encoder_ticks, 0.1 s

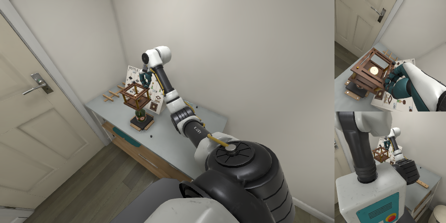R joints 47 25 85 34 -96 -14, 598 -369 1056, 0 0 -100, 96 27 0, 0, tips 15 41 124, 24 57 125, 6 52 124, -10 41 61, -21 40 56. Torso joints 374. Base. Head -41 46. Camera 61 -57 1476, 51 -46 -73, -66 -75 1
2588,2336,3017,2436,956,1892,0,15,41,124,24,57,125,6,52,124,-10,41,61,-21,40,56,374,0,0,2048,1580,2571

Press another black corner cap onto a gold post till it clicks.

2591,2334,3022,2433,947,1894,24,15,26,125,24,67,125,6,67,125,-11,41,64,-21,40,58,374,0,0,2048,1580,2571
